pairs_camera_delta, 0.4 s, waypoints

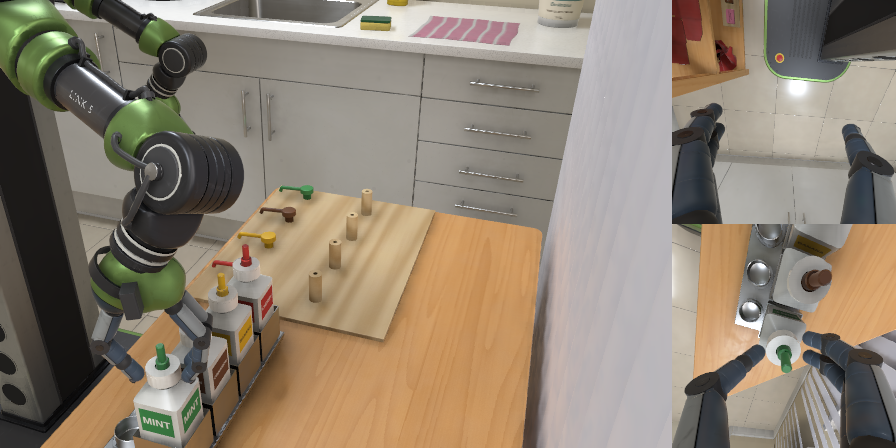R -188 154 687, 7 86 51, 99 -11 5, 41, tips 0 -30 145, 12 28 146, -12 28 147. L -373 -154 1392, -1 86 51, -95 -17 27, 126, tips 0 75 145, 12 -74 147, -12 -74 147. Base. Camera 1394, 1 -86 -50

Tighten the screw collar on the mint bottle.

R: position x=+0 y=+0 z=-1 rotation rx=+0.3 ry=-51.8 rz=-29.9 grip=+1 thumb thumb_x=+0 thumb_y=+1 thumb_z=+0 index index_x=+0 index_y=+0 index_z=+0 middle middle_x=+0 middle_y=+0 middle_z=+0 | L: position x=+0 y=+0 z=+0 | base forward=+0 left=+0 turn_left=+0.0
